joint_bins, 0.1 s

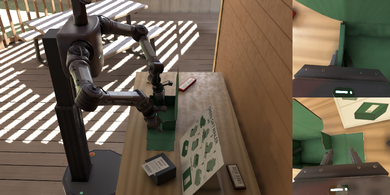R joints 73 71 -104 114 -34 -18 125, 469 -236 915, 41 26 -88, -2 -96 -29, 50. L joints 71 25 -108 86 -56 -35 144, 499 112 821, 34 9 -94, -4 -99 -11, 17. Torso joints 821. Base. Camera 467 -1478 1950, -5 83 -56, 100 4 -2

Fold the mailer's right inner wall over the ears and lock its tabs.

131 126 130 117 113 143 127 116 128 128 128 128 128 128 128 36 128 128 128 128
